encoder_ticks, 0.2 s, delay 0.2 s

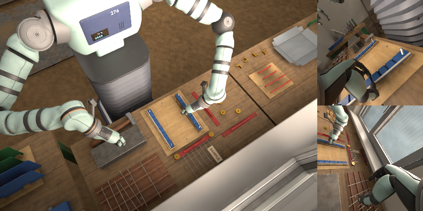R joints 45 65 -38 126 82 -79 52, 446 -179 250, 0 0 -100, 82 57 0, 29, tips 12 11 105, 12 68 106, 5 37 62. L joints 55 53 -81 79 134 -55 -62, 418 196 17, -14 1 -99, 4 100 1, 9, tips 14 -23 91, 15 -53 92, 5 -38 53. Torso joints 271. Base. Camera 709 -155 1001, -37 22 -90, 52 85 0
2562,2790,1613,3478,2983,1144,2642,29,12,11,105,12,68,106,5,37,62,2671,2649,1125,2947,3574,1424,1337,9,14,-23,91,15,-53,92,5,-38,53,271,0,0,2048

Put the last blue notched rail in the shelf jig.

2562,2790,1613,3478,2983,1144,2642,29,12,11,105,12,67,106,5,37,61,2695,2651,1089,2968,3522,1459,1413,0,14,-30,88,17,-44,87,5,-37,54,271,0,0,2048
